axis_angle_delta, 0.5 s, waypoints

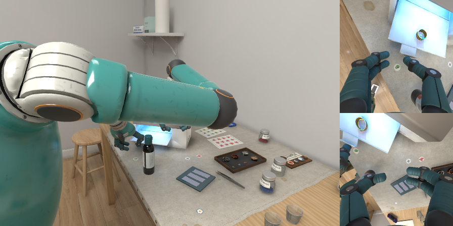R 515 -266 886, 0 0 -100, 61 -79 0, 39, tips 0 -29 130, 12 27 131, -12 27 131. L 462 -101 815, 56 2 -83, 32 -93 19, 30, tips 0 24 145, 12 -23 147, -12 -23 147. Base. Camera -203 -515 1226, 88 34 -33, 36 -93 1

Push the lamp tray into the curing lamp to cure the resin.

right position: 0.0 -0.2 0.1; rotation: -0.67 0.71 -0.21 0.2; gripper: 3.9; thumb: 0.0 0.0 0.0; index: 0.0 0.0 0.0; middle: 0.0 0.0 0.0
left position: 5.0 0.7 0.0; rotation: -0.43 -0.88 0.20 0.1; gripper: 3.0; thumb: 0.0 0.1 0.1; index: 0.0 0.0 -0.1; middle: 0.0 0.0 -0.1
base: 0.0 0.0 0.0
